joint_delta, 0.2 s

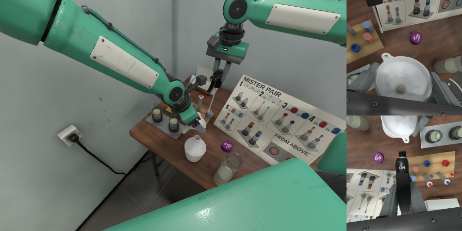R joints 121 62 -107 114 108 -94 -78, 500 -323 363, -1 0 -100, 79 62 0, 21. L joints 130 -11 -129 105 145 -13 161, 428 -218 241, 0 -52 -85, -100 0 0, 91. Torso joints 631. Base. Head -18 49. Camera 129 -27 668, 62 -20 -76, -31 -95 0

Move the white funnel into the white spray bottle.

R500500500500500500500479 L521468517509511552528498 B500500500
